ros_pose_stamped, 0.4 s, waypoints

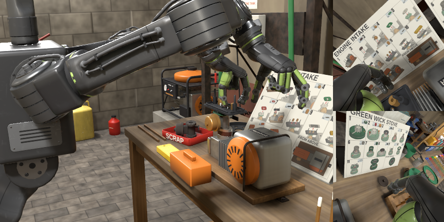R 562 -246 262, 0 0 -100, 60 -80 0, 96, tips 15 -9 124, 23 102 125, 6 103 125, -10 41 66, -21 39 60. L 583 -18 211, 1 1 -100, -100 -4 -1, 41, tips 15 -18 124, 24 -74 126, 7 -74 126, -10 -40 66, -21 -39 60. Base. Camera 6 -954 474, 35 90 -26, 93 -37 -4
right_pose: {position: {x: 0.5623, y: -0.2457, z: 0.2619}, orientation: {x: -0.949, y: -0.314, z: -0.001, w: 0.002}}
right_gripper: {position: 0.0960}
right_thumb: {thumb_x: 0.0149, thumb_y: -0.0089, thumb_z: 0.1236}
right_index: {index_x: 0.0234, index_y: 0.1025, index_z: 0.1253}
right_middle: {middle_x: 0.0061, middle_y: 0.1026, middle_z: 0.1252}
right_ring: {ring_x: -0.0099, ring_y: 0.0406, ring_z: 0.0658}
right_little: {little_x: -0.0214, little_y: 0.0392, little_z: 0.0595}
left_pose: {position: {x: 0.5825, y: -0.0177, z: 0.2111}, orientation: {x: -0.720, y: 0.694, z: 0.001, w: 0.007}}
left_gripper: {position: 0.0410}
left_thumb: {thumb_x: 0.0154, thumb_y: -0.0179, thumb_z: 0.1244}
left_index: {index_x: 0.0237, index_y: -0.0739, index_z: 0.1256}
left_middle: {middle_x: 0.0068, middle_y: -0.0739, middle_z: 0.1255}
left_ring: {ring_x: -0.0100, ring_y: -0.0404, ring_z: 0.0662}
left_little: {little_x: -0.0212, little_y: -0.0390, little_z: 0.0598}
base: {forward: 0.0000, left: 0.0000, turn_left: 0.000}

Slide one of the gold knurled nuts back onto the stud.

right_pose: {position: {x: 0.5625, y: -0.2458, z: 0.2617}, orientation: {x: -0.949, y: -0.315, z: -0.001, w: 0.001}}
right_thumb: {thumb_x: 0.0150, thumb_y: -0.0090, thumb_z: 0.1236}
right_index: {index_x: 0.0234, index_y: 0.1032, index_z: 0.1251}
right_middle: {middle_x: 0.0061, middle_y: 0.1031, middle_z: 0.1249}
right_ring: {ring_x: -0.0100, ring_y: 0.0407, ring_z: 0.0652}
right_little: {little_x: -0.0209, little_y: 0.0392, little_z: 0.0590}
left_pose: {position: {x: 0.5816, y: -0.0182, z: 0.2099}, orientation: {x: -0.720, y: 0.694, z: 0.001, w: 0.007}}
left_gripper: {position: 0.0268}
left_thumb: {thumb_x: 0.0155, thumb_y: -0.0257, thumb_z: 0.1239}
left_index: {index_x: 0.0237, index_y: -0.0662, index_z: 0.1250}
left_middle: {middle_x: 0.0063, middle_y: -0.0669, middle_z: 0.1250}
left_ring: {ring_x: -0.0100, ring_y: -0.0405, ring_z: 0.0662}
left_little: {little_x: -0.0212, little_y: -0.0389, little_z: 0.0588}
